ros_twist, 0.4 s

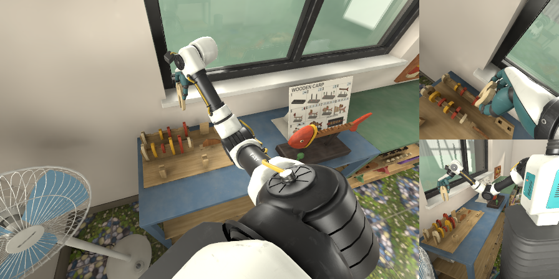R 577 -379 342, 6 22 -97, 97 -26 0, 34, tips 15 12 124, 15 78 125, 6 45 63, -10 42 56, -22 42 51. Base. Head -43 49. Camera 54 -54 740, 48 -45 -76, -68 -73 0

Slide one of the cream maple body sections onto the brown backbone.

twist: {linear: {x: -0.002, y: -0.002, z: 0.000}, angular: {x: 0.00, y: 0.00, z: 0.00}}
gripper: {position: 0.019}
thumb: {thumb_x: 0.003, thumb_y: -0.001, thumb_z: 0.000}
index: {index_x: -0.003, index_y: 0.001, index_z: 0.002}
middle: {middle_x: 0.000, middle_y: 0.000, middle_z: 0.000}
ring: {ring_x: 0.000, ring_y: 0.000, ring_z: 0.000}
little: {little_x: 0.000, little_y: 0.000, little_z: 0.000}
cmd_vel: {linear: {x: -0.116, y: -0.114}, angular: {z: -0.346}}
head: {pan: 0.00, tilt: 0.00}
